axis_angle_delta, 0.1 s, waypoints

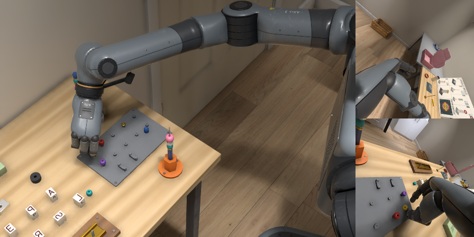R 659 47 49, 17 2 -99, -25 97 -3, 9, tips 17 29 124, 25 64 125, 6 44 75, -13 40 67. L 246 505 342, 95 -18 -27, -7 -92 39, 96, tips 17 13 122, 29 -106 123, 6 -107 125, -18 -107 121. Base. Camera 227 724 1099, 19 -60 -77, -95 -30 0

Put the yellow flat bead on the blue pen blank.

right position: -0.1 0.0 -1.9; rotation: -0.22 -0.20 -0.96 0.6; gripper: 0.8; thumb: 0.0 -0.1 0.0; index: 0.0 0.0 0.0; middle: 0.0 0.1 0.0; ring: 0.0 0.0 0.0
left position: 0.0 0.0 0.0
base: 0.1 0.0 0.0
